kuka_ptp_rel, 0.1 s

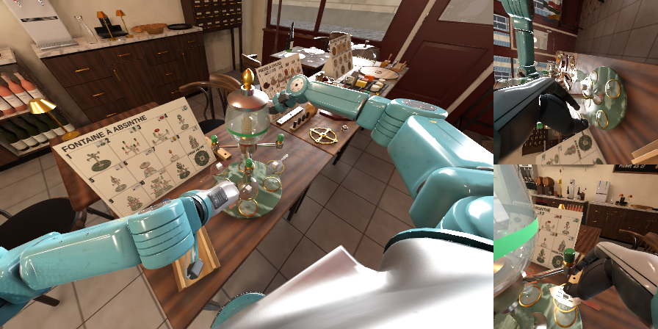R joints 82 55 -77 72 122 -52 -8, 594 -266 199, -19 55 -81, 94 35 2, 12, tips 15 28 124, 15 66 126, 6 44 74. L joints 70 15 -83 129 23 -80 14, 389 -72 186, 57 3 -82, -15 99 -7, 13, tips 15 -27 125, 15 -66 125, 6 -44 73. Torso joints 279. Base. Camera 150 -35 573, 60 -30 -74, -45 -89 0

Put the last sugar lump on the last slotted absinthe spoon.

R: PTP_REL {A1 0.02, A2 0.02, A3 -0.02, A4 0.08, A5 -0.04, A6 0.03, A7 0.07}
R: GRIP(12.2)
L: PTP_REL {A1 1.82, A2 1.13, A3 1.74, A4 0.19, A5 1.86, A6 -2.06, A7 -0.20}
